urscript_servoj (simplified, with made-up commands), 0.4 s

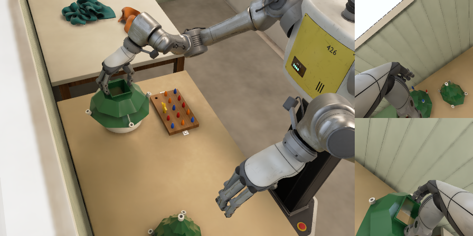R joints 33 37 -15 113 31 -94 32, 672 -300 253, 3 1 -100, 100 4 3, 67, tips 11 7 134, 26 90 136, 7 91 135, -11 47 60. L joints 76 87 -52 113 -98 77 -133, 564 300 441, 0 0 -100, -100 0 0, 104, tips 9 10 133, 25 -112 135, 6 -113 135, -11 -113 131. Torso joints 801. Base. Camera 875 543 1059, -31 -59 -75, -91 41 6
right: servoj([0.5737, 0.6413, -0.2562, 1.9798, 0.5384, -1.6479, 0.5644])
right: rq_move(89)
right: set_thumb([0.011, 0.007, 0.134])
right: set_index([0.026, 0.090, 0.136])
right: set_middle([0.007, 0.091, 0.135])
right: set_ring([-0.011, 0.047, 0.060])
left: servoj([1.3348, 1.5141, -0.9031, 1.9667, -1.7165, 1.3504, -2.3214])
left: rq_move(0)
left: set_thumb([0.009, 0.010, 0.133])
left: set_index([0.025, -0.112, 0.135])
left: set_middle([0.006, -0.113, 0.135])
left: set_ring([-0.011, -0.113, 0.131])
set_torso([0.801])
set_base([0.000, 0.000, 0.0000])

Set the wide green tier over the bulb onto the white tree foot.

right: servoj([0.4845, 0.7088, -0.1646, 1.9952, 0.5441, -1.6347, 0.5610])
right: rq_move(125)
right: set_thumb([0.014, 0.053, 0.124])
right: set_index([0.024, 0.067, 0.132])
right: set_middle([0.006, 0.069, 0.130])
right: set_ring([-0.011, 0.046, 0.061])
left: servoj([1.3336, 1.5152, -0.9033, 1.9672, -1.7170, 1.3493, -2.3220])
